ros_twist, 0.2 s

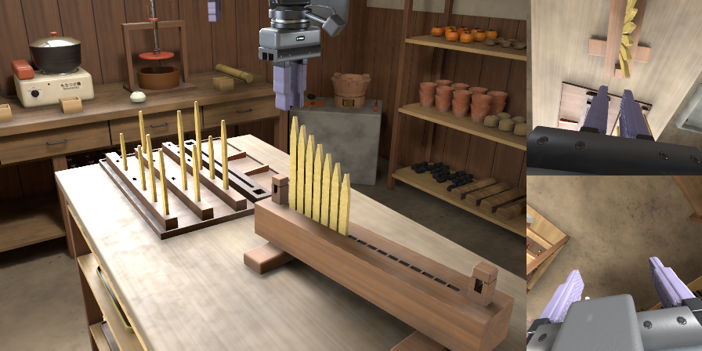R 397 -431 1193, 0 0 -100, 0 -100 0, 94. L 51 769 1162, 0 0 -100, 74 67 0, 20. Base. Camera 20 1610 1376, 9 -92 -39, -100 -9 -1

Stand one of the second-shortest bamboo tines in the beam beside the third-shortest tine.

right_twist: {linear: {x: 0.000, y: 0.000, z: 0.000}, angular: {x: 0.00, y: 0.00, z: 0.00}}
right_gripper: {position: 0.094}
left_twist: {linear: {x: 0.148, y: -0.173, z: -0.043}, angular: {x: 0.03, y: 0.02, z: -0.08}}
left_gripper: {position: 0.020}
cmd_vel: {linear: {x: 0.000, y: 0.000}, angular: {z: 0.00}}
